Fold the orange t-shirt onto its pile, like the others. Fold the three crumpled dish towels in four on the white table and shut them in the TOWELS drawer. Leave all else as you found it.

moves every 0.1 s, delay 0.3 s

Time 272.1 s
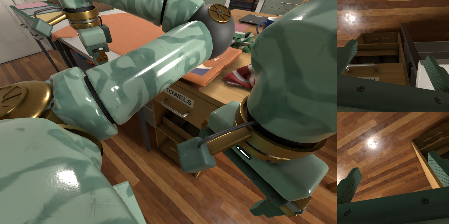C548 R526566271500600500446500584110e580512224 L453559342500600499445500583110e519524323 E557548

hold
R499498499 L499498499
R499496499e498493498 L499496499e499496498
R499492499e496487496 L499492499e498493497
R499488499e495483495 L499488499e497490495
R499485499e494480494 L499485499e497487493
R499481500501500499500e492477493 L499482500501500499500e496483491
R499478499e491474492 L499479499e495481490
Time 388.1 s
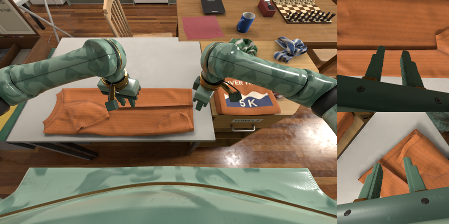C563 R532617317500600499448500414035e599569292 L465612314500600500402500520027e395565293 E500563

hold
hold
R501499500
hold
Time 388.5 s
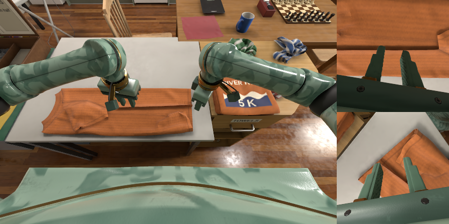C563 R531617317500600499448500414035e598569293 L465612314500600500402500520027e396565293 E500563

hold
L501500500500500500503
R499499498500504500500 L506499504
R498498496500508501500 L513499509500499501500
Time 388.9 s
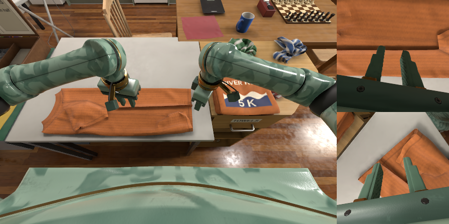C563 R531616317500600499448500414035e598569293 L465612314500600500402500520027e396565293 E500563

R497496494499511501500 L521498515500498501500
R497496493499514501500 L526498518500497501500
R496496492499516502500 L528497520501497501500
R496496492499516502503 L528498520501497502503
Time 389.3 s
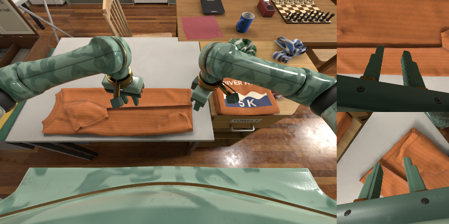C563 R531616316499600500442499419035e599568293 L468611317499600500402499519030e399564295 E500563

R496495492499516502500 L528498520501498502500e533499514
R496495493499516501500 L528498520501498501500e533500512
R496496493499516501500 L528498520501497501500e533499510
R496496492499515502500 L528497521501497501503
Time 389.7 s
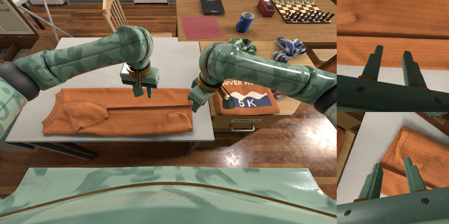C563 R529614313497600499425497434038e599566294 L480611325496600500401496515033e411563303 E500563

R497495492499515502500 L528497520501497501500
R497495492499516501500 L528497520501498501500
R496496493499516501500e500499501 L528498520501498501500
R495496492499516502500e500501500 L528498521501497501500
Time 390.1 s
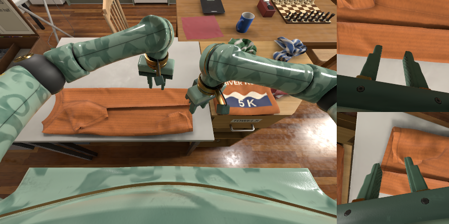C563 R527613310494600498412494453038e600565294 L492610334494600500401494511036e426562307 E500563

R496496492499516502500 L528498520501497501500
R497495492499516502500 L528497521501498501504
R496495492500515501500 L528497521501498501500
R496496493500515501500 L527497520501497501500
